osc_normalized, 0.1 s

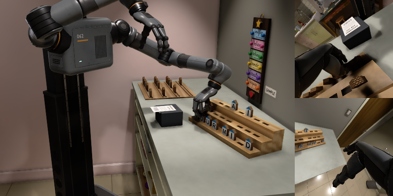R 506 -20 1240, 0 0 -100, 100 0 0, 96, tips 17 -13 122, 29 106 123, 6 107 125, -18 107 121. L 543 313 884, 4 7 -100, 46 89 8, 18, tips 16 -30 123, 25 -64 125, 6 -64 125, -13 -40 66. Base. Camera 1214 -901 1400, -61 73 -30, 77 64 -1

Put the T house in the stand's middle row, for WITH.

[0.000, 0.000, 0.000, 0.000, 0.000, 0.000, -1.00, 0.000, 0.000, 0.000, 0.000, 0.000, 0.000, 0.000, 0.000, 0.000, 0.000, 0.000, 0.000, -0.001, 0.000, 0.052, -0.024, 0.015, 0.000, 0.63, 0.000, 0.000, 0.000, 0.000, 0.000, 0.000, 0.000, 0.000, 0.000, 0.000, 0.000, 0.000, 0.000, 0.000, 0.000]
